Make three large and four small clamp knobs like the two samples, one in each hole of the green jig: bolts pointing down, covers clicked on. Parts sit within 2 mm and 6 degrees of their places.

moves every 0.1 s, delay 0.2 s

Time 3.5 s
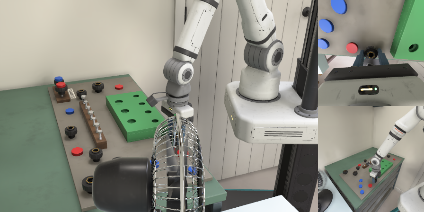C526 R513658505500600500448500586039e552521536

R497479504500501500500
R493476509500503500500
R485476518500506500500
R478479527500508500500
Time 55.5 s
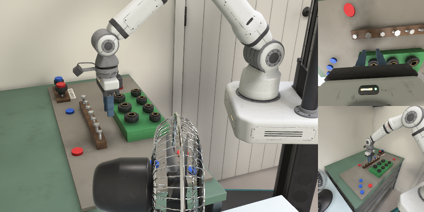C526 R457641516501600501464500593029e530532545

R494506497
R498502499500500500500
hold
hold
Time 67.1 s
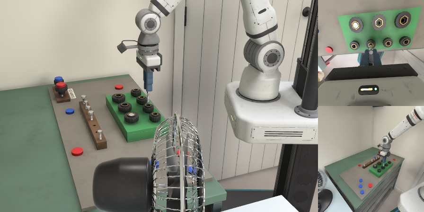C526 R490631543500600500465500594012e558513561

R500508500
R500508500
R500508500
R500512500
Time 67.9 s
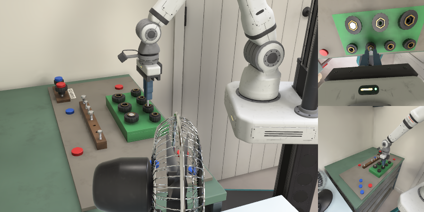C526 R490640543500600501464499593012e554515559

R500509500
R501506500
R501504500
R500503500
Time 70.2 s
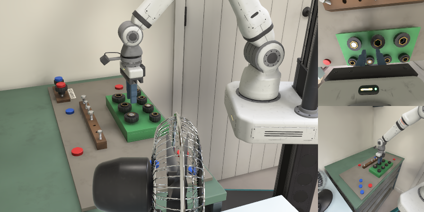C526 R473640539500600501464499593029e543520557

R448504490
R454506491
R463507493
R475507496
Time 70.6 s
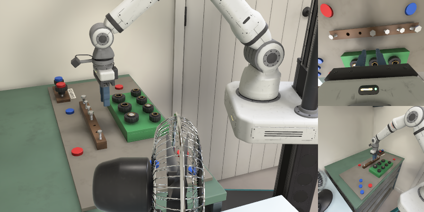C526 R451641535500600500465500594029e529531554

R485507497
R493505499
hold
hold
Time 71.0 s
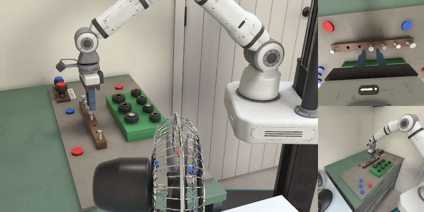C526 R442644534500600500465500594029e520539552

hold
hold
R500504500
R499509500
R499510500
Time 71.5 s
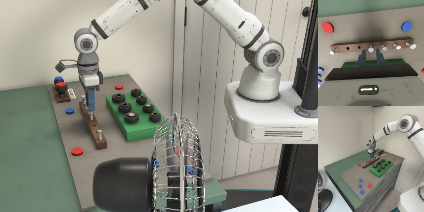C526 R441645533500600500465500594029e520540552

R500507500500500500478
R501504500
hold
R500501500
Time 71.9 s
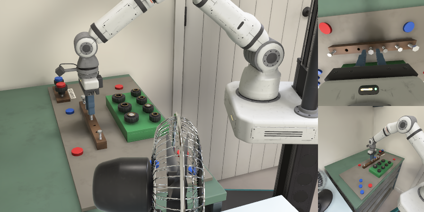C526 R441648533500600500465500594029e518541552

hold
hold
hold
hold
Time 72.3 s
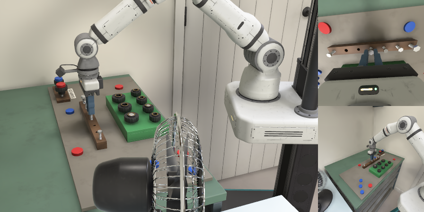C526 R441649533500600500465500594016e518541552

R500494500
R500486500
R500478500
R502473501
R510473504
R521475508
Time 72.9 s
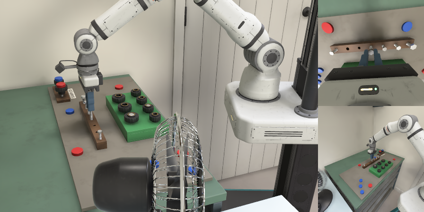C526 R441644533500600500465500594016e520539552

R531477511
R538479514
R540484515
R539488514
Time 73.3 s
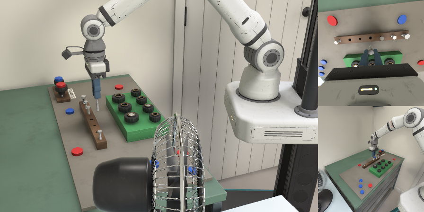C526 R448634536499600500465500594016e529531555

R533494512
R527500510
R518505507
R509507504
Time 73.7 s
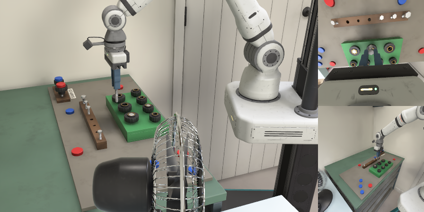C526 R464628542499600500465500594016e542521559

R504505502
hold
hold
hold
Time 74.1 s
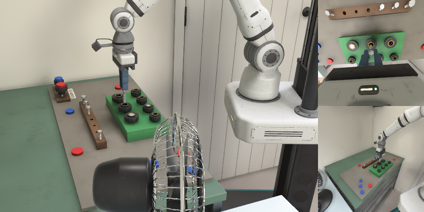C526 R469631544500600500465500594016e544519560

hold
R500503499500499500500
R499506499
R499508500
R500508501
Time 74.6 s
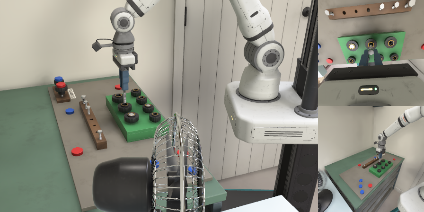C526 R469631544500600500464500593016e544519560

R501507500
R500508500
R500512500
R500515500
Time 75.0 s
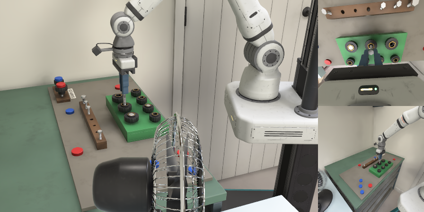C526 R469634544500600500464500593016e542520559

R500517500
R500516500
R500514500
R500510500
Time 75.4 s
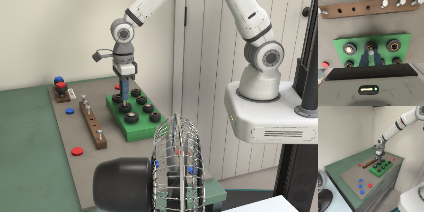C526 R469639544500600500464500593016e539522558

R501506500
R501504500
hold
hold
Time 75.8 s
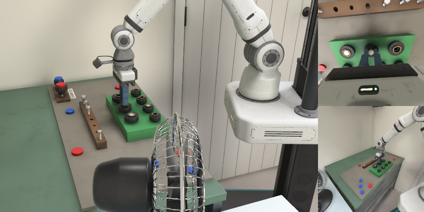C526 R469645544500600500464500593016e537524558

hold
R500500500500500500517
hold
hold
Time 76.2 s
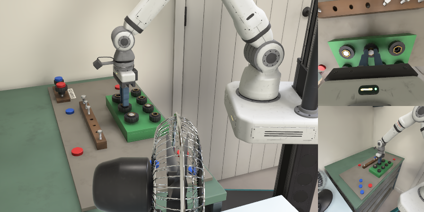C526 R469646544500600500464500593016e537524558

hold
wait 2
R500495500
R499490500500500500492
R492487500
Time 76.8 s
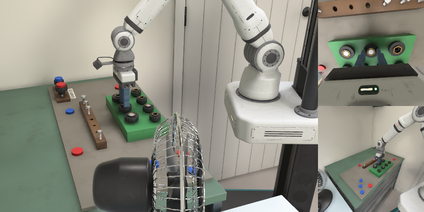C526 R469646544500600500464500593033e536524558

R482488500
R467492500
R457497500
R452502500500501500500
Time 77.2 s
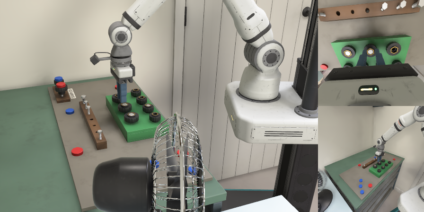C526 R466641544500600500464500593025e537524558

R454504500
R461506500
R469508500
R479509500
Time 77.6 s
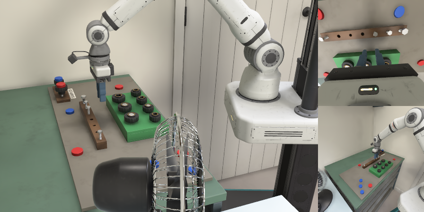C526 R447641544500600500465500594025e525533557

R488508500
R495505500
hold
hold
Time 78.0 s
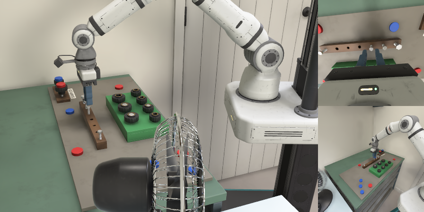C526 R437645544500600500465500594025e518541557

hold
hold
R501504500
R501508500
R500510500
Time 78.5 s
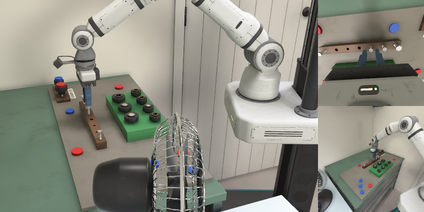C526 R437645544500600500465500594025e517541557

R500507500500500500475
R500504500
hold
R500501500
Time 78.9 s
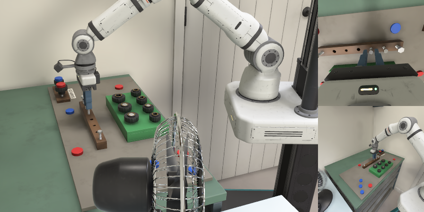C526 R437649544500600500465500594017e516543557

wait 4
R500494500
R500487500
R501478500
R503474501
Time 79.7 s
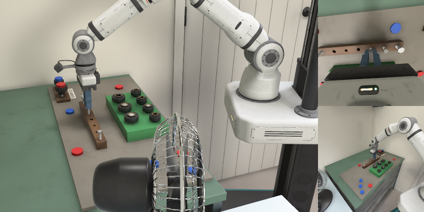C526 R437648544500600500465500594012e516542557

R513473504
R525475508
R538479513
R546483515
